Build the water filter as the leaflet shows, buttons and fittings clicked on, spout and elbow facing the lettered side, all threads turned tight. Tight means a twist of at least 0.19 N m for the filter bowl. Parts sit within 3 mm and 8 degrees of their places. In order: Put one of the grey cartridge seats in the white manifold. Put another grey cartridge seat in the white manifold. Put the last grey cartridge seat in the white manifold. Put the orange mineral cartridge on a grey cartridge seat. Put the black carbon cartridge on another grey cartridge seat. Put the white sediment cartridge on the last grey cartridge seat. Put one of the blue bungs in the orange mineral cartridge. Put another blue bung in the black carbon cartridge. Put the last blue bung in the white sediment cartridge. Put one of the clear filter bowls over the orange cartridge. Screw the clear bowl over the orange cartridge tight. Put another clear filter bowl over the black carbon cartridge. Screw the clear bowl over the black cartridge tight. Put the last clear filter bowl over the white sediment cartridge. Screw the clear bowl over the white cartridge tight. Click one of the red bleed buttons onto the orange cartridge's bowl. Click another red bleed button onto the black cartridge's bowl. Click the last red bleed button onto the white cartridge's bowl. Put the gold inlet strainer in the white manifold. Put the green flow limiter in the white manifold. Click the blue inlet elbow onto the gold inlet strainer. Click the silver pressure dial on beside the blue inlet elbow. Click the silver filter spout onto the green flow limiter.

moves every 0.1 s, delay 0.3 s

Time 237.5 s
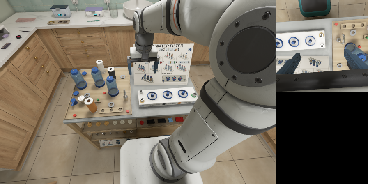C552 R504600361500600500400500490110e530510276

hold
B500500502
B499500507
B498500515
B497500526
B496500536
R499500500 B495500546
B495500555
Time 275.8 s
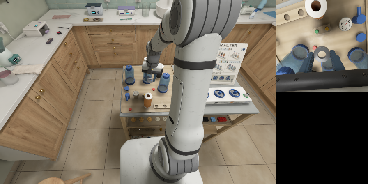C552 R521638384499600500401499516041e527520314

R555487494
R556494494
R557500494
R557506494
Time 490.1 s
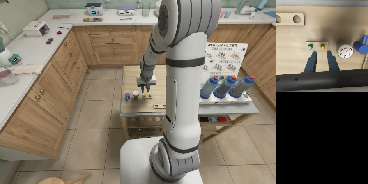C552 R511655374500600500401500487025e522522318

hold
hold
R500509498
R500519497
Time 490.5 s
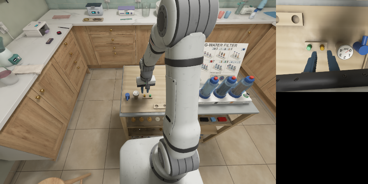C552 R511656374500600500401500486025e522523319

R500524497
R500521499
R500513499
hold
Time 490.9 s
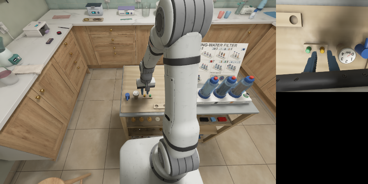C552 R510661373500600499401500486025e521524322

hold
R500499500501500500482
hold
hold
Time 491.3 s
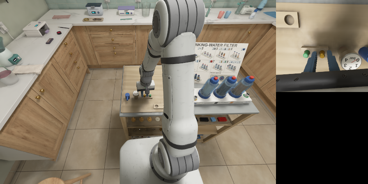C552 R510666373500600499401500486025e520527326

hold
R500500500
hold
hold
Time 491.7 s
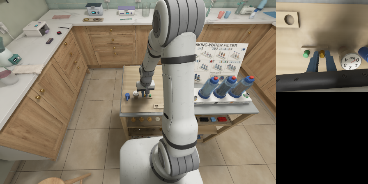C552 R510666373500600500401500486013e520527326

hold
R500490500
R501479500
R508469499500497500500
R517466498500493500500
R529466497500487500500
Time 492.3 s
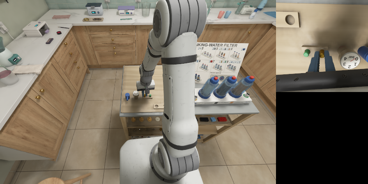C552 R510663373500600500401500486012e520526325

R538467496500483500500
R544468496499481500500
R545468496499481499500
R545469496500480499500
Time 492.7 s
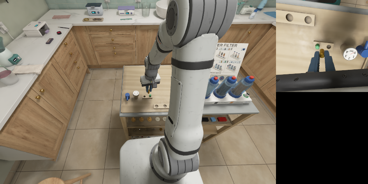C552 R517652372500600501403500477012e525520314

R544469496500480499500
R543472496500480500500
R541475496500481499500
R543480496500481499500
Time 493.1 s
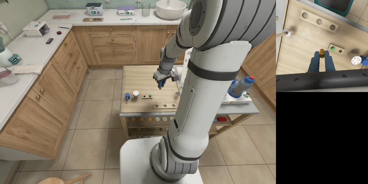C552 R537637370499600500414500449012e532515303

R546485496500481499500
R547493496500480500500
R546500496500480500500
R545508496500480499500
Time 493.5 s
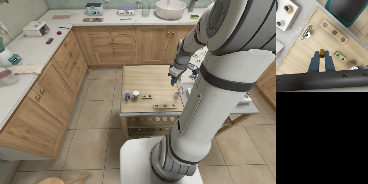C552 R551628369500600500429500430012e536513296

R545516497500481499500
R544526497500481499500
R544533497500481499500
R542536496500482499500
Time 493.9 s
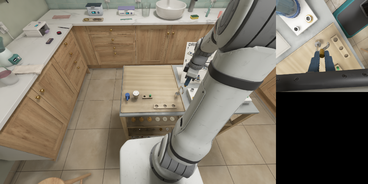C552 R570628367499600500451500413012e542514297

R538535497500483499500
R527529498500488499500
R516520499501493500500
R507510499501497500500
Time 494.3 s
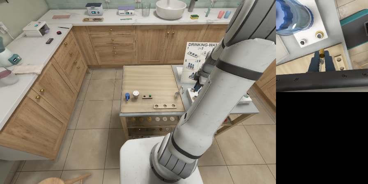C552 R589641365499600500478499403012e552518306

hold
hold
hold
hold
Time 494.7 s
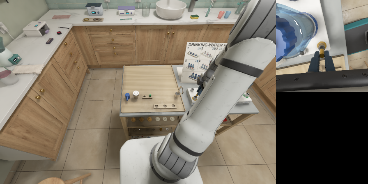C552 R596648364500600500487500401012e559522311

R500506500
R499512501
R499514501
R500510500
R500506499
